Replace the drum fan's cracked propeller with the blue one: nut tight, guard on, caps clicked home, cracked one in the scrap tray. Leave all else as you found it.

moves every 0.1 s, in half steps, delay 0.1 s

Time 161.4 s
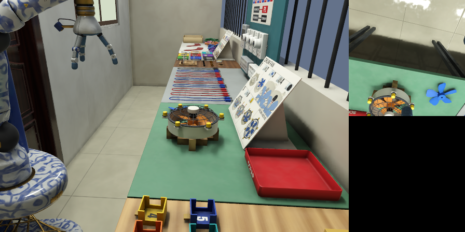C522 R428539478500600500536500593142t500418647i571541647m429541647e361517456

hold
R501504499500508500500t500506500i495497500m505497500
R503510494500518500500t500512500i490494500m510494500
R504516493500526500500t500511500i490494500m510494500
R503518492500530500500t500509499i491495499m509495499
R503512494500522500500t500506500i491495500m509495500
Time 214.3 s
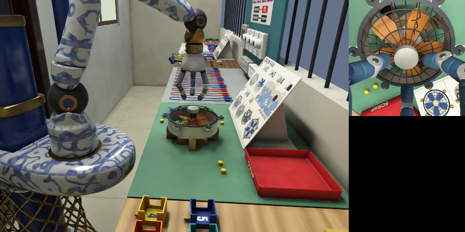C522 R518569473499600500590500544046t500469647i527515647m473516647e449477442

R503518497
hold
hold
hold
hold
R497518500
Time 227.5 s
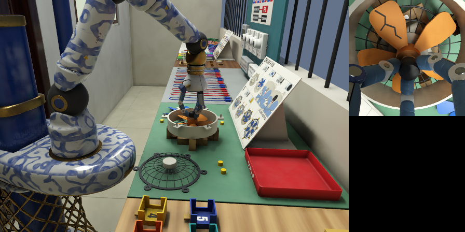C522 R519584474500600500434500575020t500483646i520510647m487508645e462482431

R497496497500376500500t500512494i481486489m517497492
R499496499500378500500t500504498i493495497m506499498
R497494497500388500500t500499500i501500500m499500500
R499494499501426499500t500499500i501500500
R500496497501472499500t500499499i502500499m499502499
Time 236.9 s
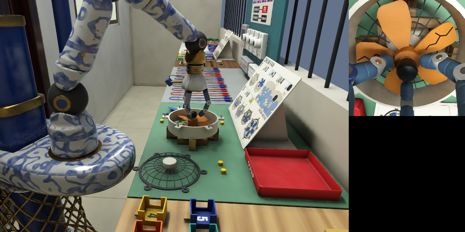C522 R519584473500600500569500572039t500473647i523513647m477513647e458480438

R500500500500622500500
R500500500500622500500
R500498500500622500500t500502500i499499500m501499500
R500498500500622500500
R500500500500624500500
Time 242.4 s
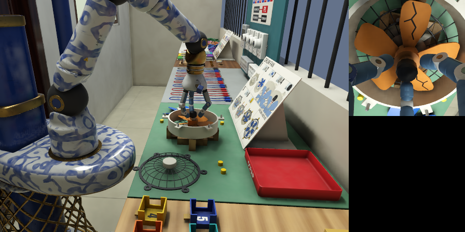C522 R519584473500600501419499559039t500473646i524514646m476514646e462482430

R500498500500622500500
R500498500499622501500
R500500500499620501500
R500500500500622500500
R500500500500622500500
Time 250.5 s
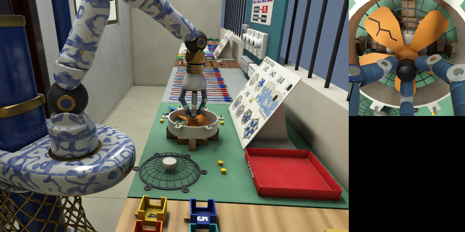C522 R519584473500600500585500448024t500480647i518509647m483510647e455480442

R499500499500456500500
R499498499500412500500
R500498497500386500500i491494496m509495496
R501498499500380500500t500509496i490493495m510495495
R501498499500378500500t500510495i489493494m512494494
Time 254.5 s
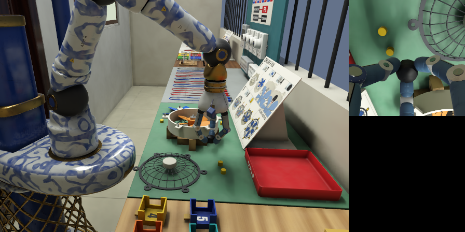C522 R530587421500600501432499574022t500482647i516509646m483510646e461484412

R518544424497552500500i492495496m509495496
R516548428499552499500i490495495m510494495
R513554436499550499500t500509496i489494494m511493494
R510558448499546499500t500510496i488493494m512492494
R507554470499532499500
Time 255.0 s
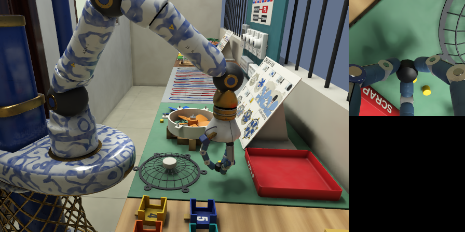C522 R534601402499600500473499596022t500482647i516509646m483509646e469491405

R503542489499516499500m513493494
R499524499
Rt500509496i490495495m511494495
Ri489494494m512493494
R499504501501500501500t500509496i488493494m512492494
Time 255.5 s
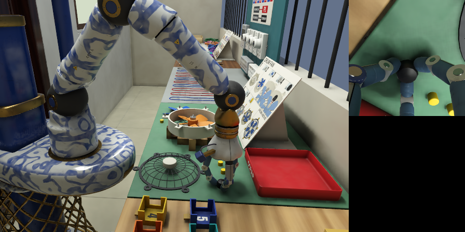C522 R535607400500600500484501599021t500483646i516509646m483510646e471493405

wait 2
Rt500507497i491495496m509494495
R499502501t500502499i497498499m503498499
Rt500499500i501500500m499500500
Rt500499500i501501500m499501500
Rt500498500i502501500m499501500
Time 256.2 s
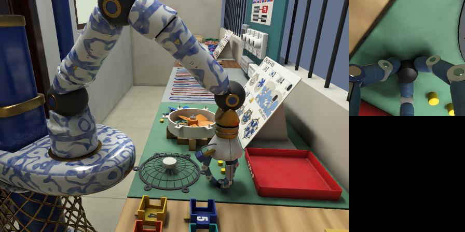C522 R535607400500600500485500599024t500481646i517510646m481511646e471493404

Rt500497500i502501500m498501500
Rt500496500i503502500m497502500
Rt500496500i504502500m496502500
Rt500496500
R499496501t500496501m497502501
R500478503i503501501
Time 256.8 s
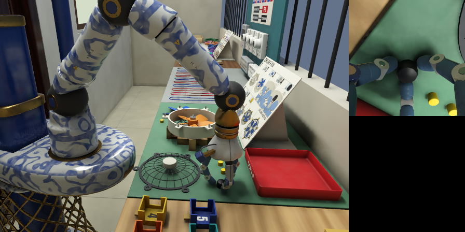C522 R534607400500600500485500599032t500477646i521512646m478512646e471493404

R499460504i501500501m500500501
R498454510m501499500
R496458516i499500500
R498474513
R499490504
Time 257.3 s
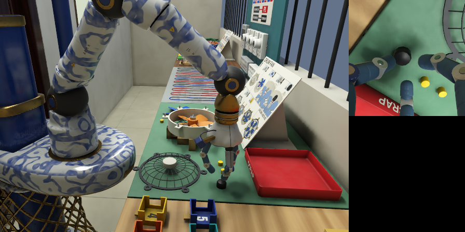C522 R534598402500600500484500599034t500475647i522512647m478512646e467489407

hold
hold
hold
Rt500492503i507504503m493504503
Rt500473505i523513505m477513505
Rt500457503i539523503m461523503
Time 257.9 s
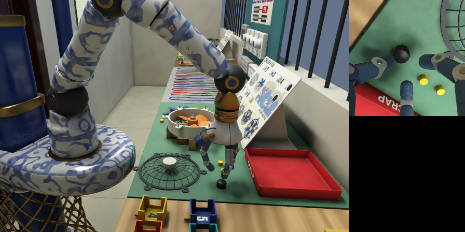C522 R534598402500600500484500599051t500466650i528516649m471516649e467489407

Rt500456498i542524497m458524497
Rt500466495i530517495m470518495
hold
hold
Rt500498499
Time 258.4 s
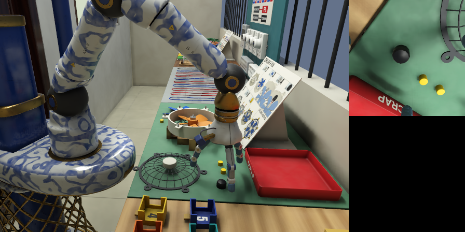C522 R534598402500600500484500599142t500417647i570540647m430541647e467489407

R499496501t500504500i498499500m502499500
R499478507t500510500i493496500m507496500
R498458513t500513500i490495500m510494500
R494446525t500511499i491495499m509495499
R491448540t500507499i491495499m508495499
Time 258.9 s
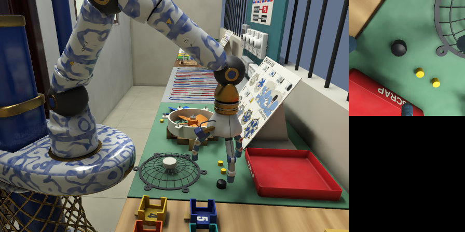C522 R533590405500600500484500599124t500430647i561535647m439535647e463486410

R487452552t500505500i491495500m509495500
R487460558t500505500i495497500m509494500
R485466562t500506500i496497500m504497500
R485472565t500507500i494497500m505497500
R485474565t500508500i491495500m504498500
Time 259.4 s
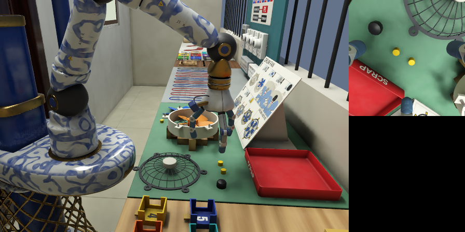C522 R530580420500600500484500599104t500439646i552530647m449529647e457481418

R485476568t500508500i494497500m506497500
R485482568t500508500i492495500m509495500
R485484568t500507500m510494500
R484486569t500506500i491495498m509495498
R484490569t500506500i494497499m505497499
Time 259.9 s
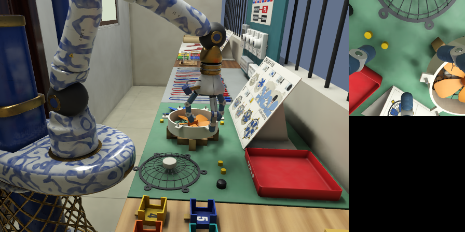C522 R526575439500600500484500599079t500451647i541524646m460523646e453478424

R484492569t500510495i496498498m504498496
R485494571t500512491i495497494m505497494
R484496569500498500500t500511489
R484500569t500505494i494496492m506497492
R485504571t500507494i492495491m508495492
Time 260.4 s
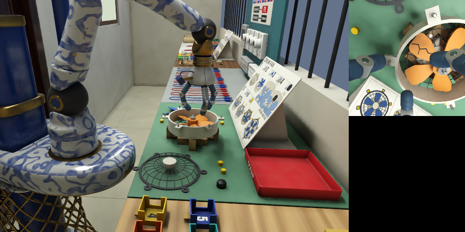C522 R522574457500600499484501599057t500466636i532519639m468518639e453478429

R485508571t500507496i494497493m505497493
R485516565t500506497i492496496m508496497
R487524558t500504499i496498499m504498499
R491536537t500503500i496497500m504497500
R496540516t500504500i496497500m504497500
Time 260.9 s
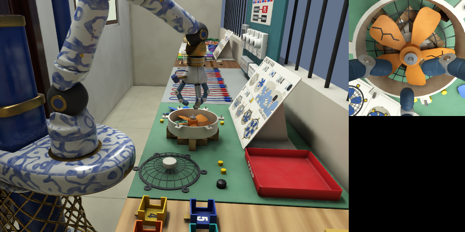C522 R519579473500600499484501599037t500474632i523514633m477513633e458480433

R499526501t500504500i496497500m504497500
Rt500505500i496498500m505498500
Rt500502500i499499499m502499499
Rt500503498i496498497m504498497
Rt500501500i498499500m501499500
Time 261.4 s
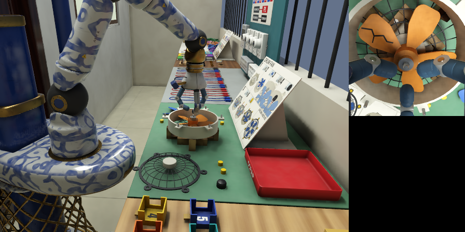C522 R519583473500600500484500599026t500479632i519511632m482510632e459481433

Rt500500499i497499499m503498499
Rt500500501i501500501m500500501
Ri499500500m501499500
Rt500503499i496498498m504498498
R500502500t500501501i500500501m499501501
R501518499
R503536500t500499501
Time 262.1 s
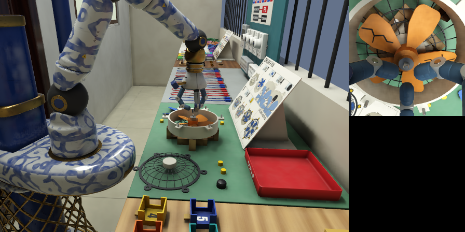C522 R519583473500600500484500599020t500481632i515509631m485509631e460481433

R503538500
R501530499
R499516499
hold
hold
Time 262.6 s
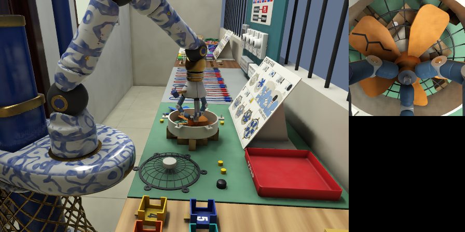C522 R519591473500600500484500599023t500480632i517510632m483510632e464483433

Rt500503500i498499500m502499500
Rt500505500i496498500m504497500
Rt500505500
Rt500502500i498499500m504497500
Rt500501499i498499498m502499498
Rt500503497i495497496m505497496
